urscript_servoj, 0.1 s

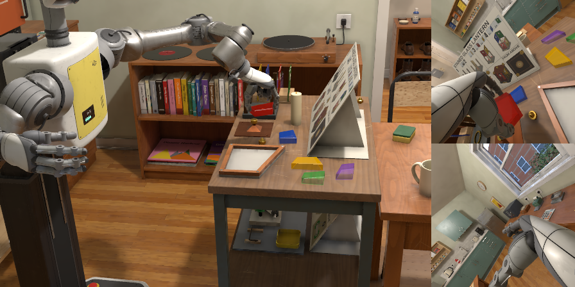R joints -30 32 80 139 -88 61 -103, 297 -465 344, 83 55 -10, 55 -84 -3, 104, tips 9 -10 133, 25 112 135, 7 113 135, -11 113 131. L joints 62 68 -50 116 -131 98 -111, 584 303 132, -4 21 -98, -94 -34 -3, 46, tips 12 -9 134, 17 -94 136, 7 -48 68, -11 -47 60. Torso joints 708. Base. Camera 820 -1454 827, -20 88 -42, 98 20 -5
servoj([-0.5288, 0.5632, 1.4017, 2.4256, -1.5331, 1.0717, -1.7965]) # right
rq_move(0) # right
set_thumb([0.009, -0.010, 0.133]) # right
set_index([0.025, 0.112, 0.135]) # right
set_middle([0.007, 0.113, 0.135]) # right
set_ring([-0.011, 0.113, 0.131]) # right
servoj([1.0804, 1.1856, -0.8802, 2.0186, -2.2787, 1.7188, -1.9334]) # left
rq_move(143) # left
set_thumb([0.012, -0.009, 0.134]) # left
set_index([0.017, -0.094, 0.136]) # left
set_middle([0.007, -0.048, 0.068]) # left
set_ring([-0.011, -0.047, 0.060]) # left
set_torso([0.708])
set_base([0.000, 0.000, 0.0000])

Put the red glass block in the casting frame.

servoj([-0.5286, 0.5622, 1.4015, 2.4252, -1.5324, 1.0717, -1.7978]) # right
servoj([1.0848, 1.1237, -0.9094, 2.0972, -2.2951, 1.6840, -1.9604]) # left
rq_move(179) # left
set_thumb([0.013, -0.034, 0.131]) # left
set_index([0.018, -0.069, 0.133]) # left
set_ring([-0.011, -0.046, 0.060]) # left
